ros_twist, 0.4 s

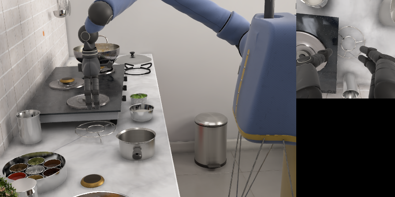R 752 165 143, 0 0 -100, -15 99 0, 80, tips 0 -52 177, 15 51 178, -15 51 178. Base. Camera 388 1657 658, 9 -94 -32, -100 -9 -4

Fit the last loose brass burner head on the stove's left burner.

twist: {linear: {x: 0.000, y: 0.001, z: 0.000}, angular: {x: 0.00, y: 0.00, z: 0.00}}
gripper: {position: 0.080}
thumb: {thumb_x: 0.000, thumb_y: 0.000, thumb_z: 0.000}
index: {index_x: 0.000, index_y: 0.000, index_z: 0.000}
middle: {middle_x: 0.000, middle_y: 0.000, middle_z: 0.000}
cmd_vel: {linear: {x: 0.006, y: 0.313}, angular: {z: -0.119}}
